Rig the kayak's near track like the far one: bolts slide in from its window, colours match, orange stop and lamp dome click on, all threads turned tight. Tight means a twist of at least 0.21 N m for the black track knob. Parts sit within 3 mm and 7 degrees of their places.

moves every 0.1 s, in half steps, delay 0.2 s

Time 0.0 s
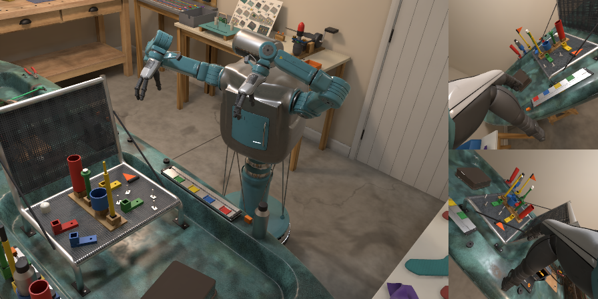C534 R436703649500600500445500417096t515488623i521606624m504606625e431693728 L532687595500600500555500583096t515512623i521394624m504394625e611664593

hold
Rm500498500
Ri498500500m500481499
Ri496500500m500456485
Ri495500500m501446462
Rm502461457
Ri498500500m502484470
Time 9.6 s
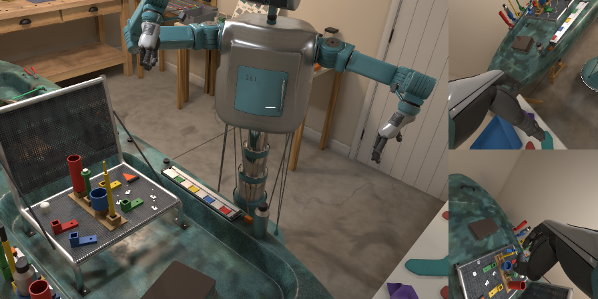C534 R452637559500600500477500403006t517532606i518563607m506544574e430638628 L643680528525595518577470557096t515512623i521394624m504394625e674649593

hold
hold
hold
hold
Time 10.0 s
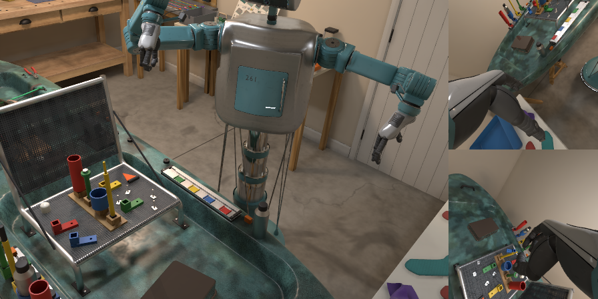C534 R452637558500600500477500403006t517532606i518563607m506544574e430638627 L643680527525595518577469557096t515512623i521394624m504394625e674649593

R500514500e492500512
R498532501e487504524
R497558499500502500500e486520526
R496580497500504500500e485536529
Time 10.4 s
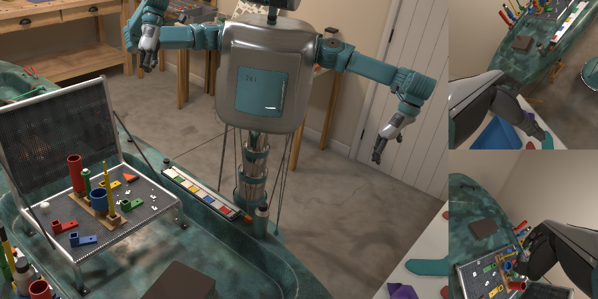C534 R452640558500600500477500403006t517532606i518563607m506544574e429638630 L643680527525595518577469557096t515512623i521394624m504394625e674650592

R496596497497506499500e481544540
R496604500497506499500
R496604500499506498500
R496604497497508499500
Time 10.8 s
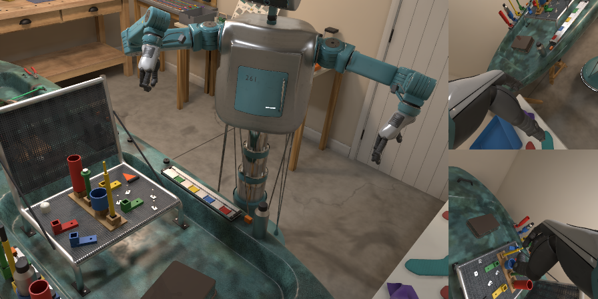C534 R451660558500600499473499404006t517532606i518563607m506544574e425647637 L643680527525595518577469557096t515512623i521394624m504394625e674650592

R496606497497510499500
R497604499498510501500
R497604499498512501500
R497606499497512499500
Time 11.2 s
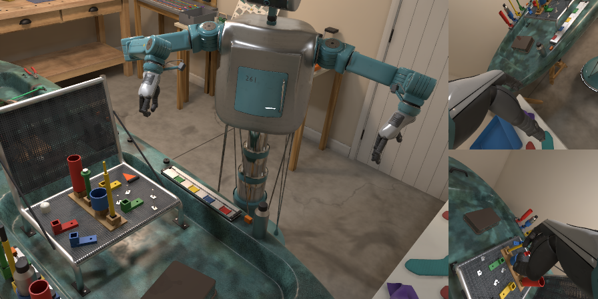C534 R450680557501600498467498405006t517532606i518563607m506544574e424653642 L643680527525595518577470557096t515512623i521394624m504394625e674650592

R497606499497514499500
R496604497496514500500
R496604497496516500500
R497604499496516502500
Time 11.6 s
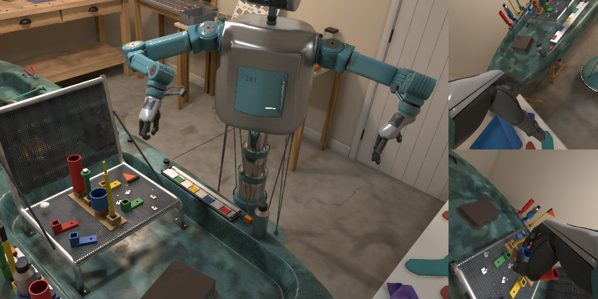C534 R449703557500600496458497409007t517532606i518563607m506544574e424661646 L643680527525595518577469557096t515512623i521394624m504394625e674650592

R499606498496518502500
R499606498496518500500
R499606498496520500500
R499602498495522503500
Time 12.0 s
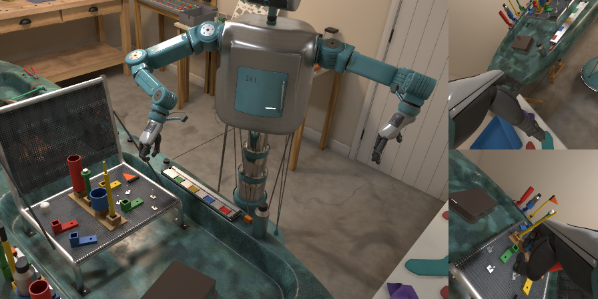C534 R449725556499600494447494415007t517532606i518563607m506544574e427670646 L643680527525595518577469557096t515512623i521394624m504394625e674650592

R501598497495522503500
R502588499496520500500e534544488
R502568499496516502500e528532489
R502544499496512502500
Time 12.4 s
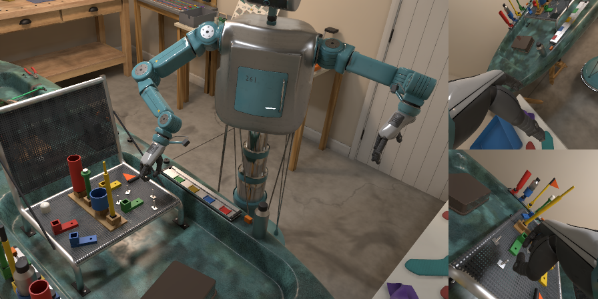C534 R449750556498599490433491426007t517532606i518563607m506544574e436684643 L643680527525595518577469557096t515512623i521394624m504394625e674650592

R500522500
R500506500
hold
hold
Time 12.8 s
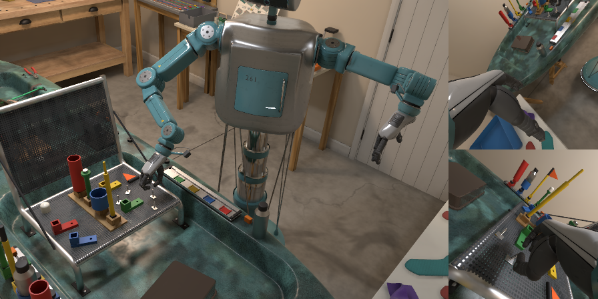C534 R449756556496599489430490430007t517532606i518563607m506544574e438688642 L643680527525595518577469557096t515512623i521394624m504394625e674650592

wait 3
R498508501500504500500
R498518501500506500500
R498524501500506500500
R498526501
